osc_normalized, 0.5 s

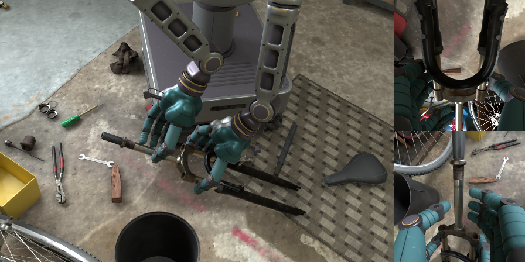R 535 -305 315, 19 -45 -87, -97 4 -23, 46, tips 0 -39 232, 37 36 234, 0 36 234, -37 36 235. L 567 -164 221, -8 -48 -88, 99 -17 0, 125, tips 0 82 232, 37 -72 234, 0 -72 235, -37 -77 235. Camera 1372 -421 1402, -62 18 -76, 20 98 7

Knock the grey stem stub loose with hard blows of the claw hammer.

[-0.054, -0.075, 0.462, 0.279, 0.007, 0.009, 0.54, 0.000, 0.000, 0.000, 0.000, 0.000, 0.000, 0.000, 0.000, 0.000, 0.000, 0.000, 0.000, -0.001, 0.014, 0.022, -0.014, -0.003, 0.001, -0.09, 0.000, 0.000, 0.000, 0.000, 0.000, 0.000, 0.000, 0.000, 0.000, 0.000, 0.000, 0.000]
